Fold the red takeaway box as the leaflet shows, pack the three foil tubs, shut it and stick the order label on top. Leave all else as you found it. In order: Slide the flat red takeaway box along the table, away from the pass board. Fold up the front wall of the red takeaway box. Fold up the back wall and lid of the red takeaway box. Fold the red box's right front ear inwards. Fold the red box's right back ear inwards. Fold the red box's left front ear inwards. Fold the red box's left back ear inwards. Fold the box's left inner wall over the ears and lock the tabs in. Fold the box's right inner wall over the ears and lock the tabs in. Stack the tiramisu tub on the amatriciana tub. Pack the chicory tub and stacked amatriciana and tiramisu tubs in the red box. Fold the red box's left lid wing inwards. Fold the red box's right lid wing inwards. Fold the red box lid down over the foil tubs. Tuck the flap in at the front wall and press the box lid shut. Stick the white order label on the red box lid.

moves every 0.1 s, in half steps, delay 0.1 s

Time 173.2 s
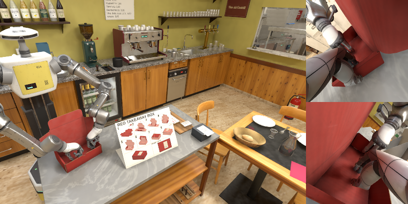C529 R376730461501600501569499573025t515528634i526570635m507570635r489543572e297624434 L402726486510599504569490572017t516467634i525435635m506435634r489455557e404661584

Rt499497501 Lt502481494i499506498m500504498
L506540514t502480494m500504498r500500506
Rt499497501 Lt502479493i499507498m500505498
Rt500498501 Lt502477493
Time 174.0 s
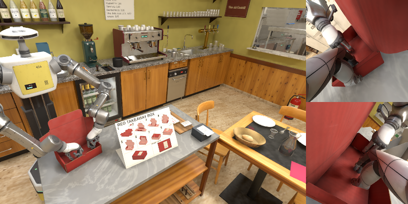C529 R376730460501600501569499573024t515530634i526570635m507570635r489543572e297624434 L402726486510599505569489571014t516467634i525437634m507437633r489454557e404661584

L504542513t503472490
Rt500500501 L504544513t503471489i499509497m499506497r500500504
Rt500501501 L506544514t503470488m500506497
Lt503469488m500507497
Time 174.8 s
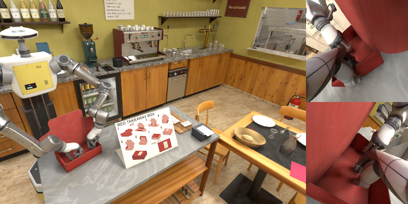C529 R376730460501600501569499573023t515531635i526570635m507570635r489543572e297624434 L402727486511599505569489571012t516466634i524438633m506438632r489454557e404661584

Rt500501500 L505510516495496518500t500501500i500499500m500499500
Rt500502500 L506500514495496515500i500499500
Rt500501500 L506494514i500499500m500499500
L503490511t500499500
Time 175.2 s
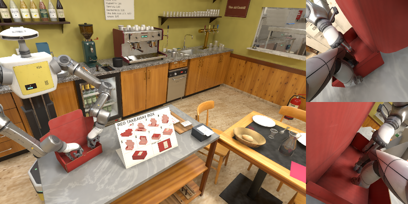C529 R376730460500600501569499573021t516532634i526570635m507570635r489543572e297623433 L402726487506600504569493572018t515469634i525435634m507436633r489453558e404661585

L504488506t500502500i500499500m500499500
Rt500501500 L503484504496498507500i500500499
L501482503494498508500m499501499
L501482503m499501498
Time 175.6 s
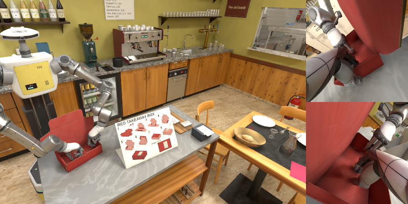C529 R376730460501600501569499573022t515531634i526570635m507570635r489543572e297623433 L402723488502600502569497573022t515470634i525432634m507433634r489454558e405661588

L499482502m499502498
Rt500502500 L500486500i499502499
hold
Li499503499m500503499
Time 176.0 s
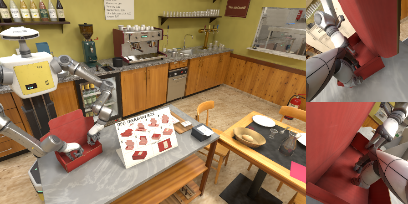C529 R376730460501600501569499573022t515531634i526570635m507570635r489543572e297623433 L402720488501600500568499573022t515471634i525432634m506433632r489454558e405660589

Lm501503499
Lt500499500i501495501m501495502r500503509
Lt501496501i501494502m501495503r500503513
Lm501495503
Lt501495500m500498501
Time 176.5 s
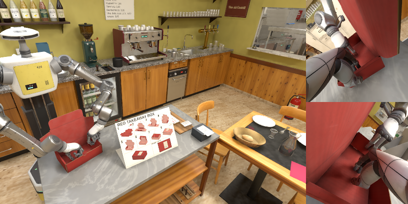C529 R376730460501600501569499573022t515531634i526570635m507570635r489543572e297623433 L402720488501600500568499573025t515469634i525429635m507429634r489457566e405660589

Lt501494500i500499500
Lt501494498i500503499m500503499
L500502500t501484495i499509498m500509497r500499498
Rt500502500 Lt503473489i498514496m499515494r500500497
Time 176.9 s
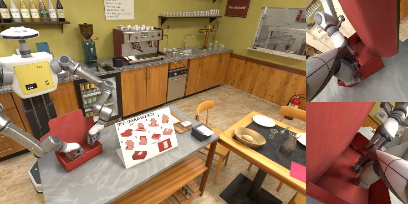C529 R376730460501600501569499573022t515531634i526570635m507570635r489543572e297623433 L402720488501600500568499573023t516466635i526427635m507427635r489457571e405660589

Lt503471488i498514496m499514494r500500497
Lt502473489m500509497r500500497
Lt502474489r500500497
Rt501503500 Lt501475489m500509497r500500497
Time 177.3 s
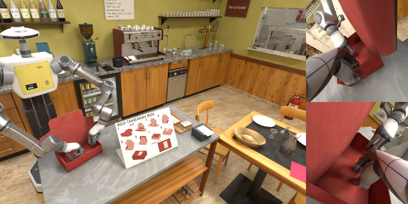C529 R376730461500600501569499573023t515531634i526570635m507570635r489543572e297623433 L403720488501600500568499573010t517460633i525434634m506434633r489456567e405660589

Lt501475489r500499497
Rt501504500 Lt501475489r500499497
Lt501475489r500499497
L496498498t501475489r500499497
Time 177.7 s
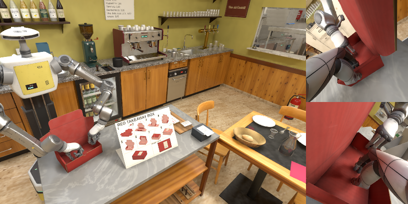C529 R376730461500600501569499573023t515531634i526570635m507570635r489543572e297623433 L403720488501600500568499573009t517460633i525434634m507434634r489455564e405660589

Lt501475489
Lt500475489r500499499
Lt500475489r500499499
Rt501504500 Lt500475489
Lt500475489
Lt500475489
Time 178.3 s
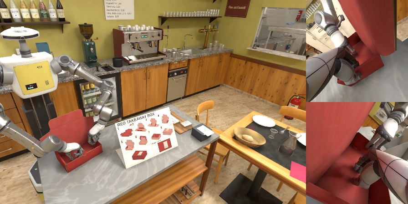C529 R376730460500600501569499573022t515532635i526570635m507570635r489543572e297623433 L403720488501600500568499573009t517460633i525434634m507434634r489454560e405660589

Lt500475489
L496500498t499475489
L496506498t499475489
L496514498503500499500t499476489
Rt501504499 L496520500t499476489
L497526501503500499500t499476489
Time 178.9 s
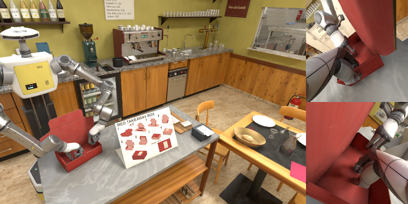C529 R376730460501600501569499573022t515532635i526570635m507570635r489543572e297623433 L403721488501600501568499573009t517459633i525434634m507435633r489454560e405660589

L497532501504500497500t502476489i499509497
L497538501t502476490
L497542501505498498500t502476490
L496542500505498498500t502477490
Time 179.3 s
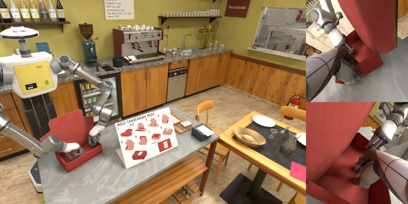C529 R376730460501600501569499573021t516532634i526570635m507570635r489543572e297623433 L403723489503600502568497573007t517458632i525436633m507436632r489454560e405661588

L494544499505500498500t502476490
L494550499505500498500t502476490
L495550502t502475489
Rt501503500 Lt503474489i499503499
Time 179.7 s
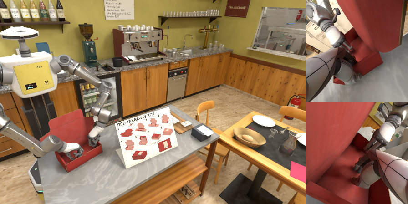C529 R376730460501600500569499573021t516532634i526570635m507570635r489543572e297624433 L403725488507600503568493573004t517460633i524440632m507440631r489454557e404661586

Lt503474489
Lt503473489
Lt503473489
Lt503473489
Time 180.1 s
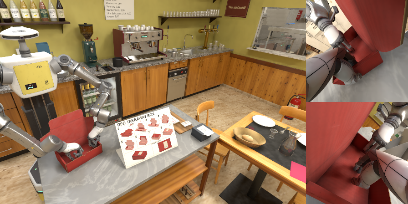C529 R376730460501600501569499573021t516532634i526570635m507570635r489543572e297624433 L403726488508600504568492573005t517461633i524440632m507440631r489454557e404661586

Rt500503501 L497536505503498508500t502482493i500502499m500502499r500500502
L497524505501498512500t500496499i500501500m500501500r500500501
L497512505498498513500t500501500i500499500m500499500
L497502505
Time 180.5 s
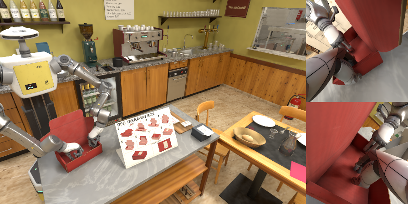C529 R376730460501600501569499573021t515532635i526570635m507570635r489543572e297624433 L403726488507600503568493573006t517462633i524440632m507440631r489454557e404662586

R498508504 L497496505t500499499i500498500m500498500
R500468504502498496500t500502500 L498490504t500499499i500498500m500498500
R500424504t500501499 L498474504t500502500i500495501m500496501
R499392502t500499499 L496434503496500503500t498509500i501489502m500490502r500502505e517470506
